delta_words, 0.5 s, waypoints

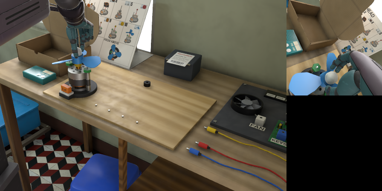R -208 424 993, 3 100 -2, 2 2 100, 40, tips 15 19 124, 24 74 126, 6 74 125, -10 41 64, -22 39 58. Base. Camera 583, 2 51 86, 100 -3 0

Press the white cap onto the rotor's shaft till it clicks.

R right 13 up 32 away 7 tipaway 2 cw 1 open 1t500500500i500500500m500500500r500499502l501500501 B500500500
